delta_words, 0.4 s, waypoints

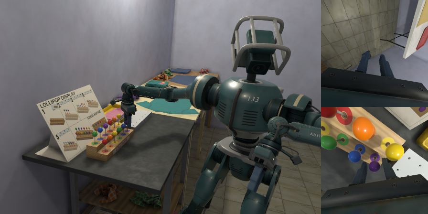R -152 578 1341, 1 100 -1, -46 1 89, 40. L 322 478 668, -38 82 -42, -54 -57 -61, 28. Base. Camera 659, 2 33 94, 100 -7 0

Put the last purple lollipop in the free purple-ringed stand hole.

R right 3 up 51 away 3 cw 1 open 3 L right 0 tipaway 0 B500500500
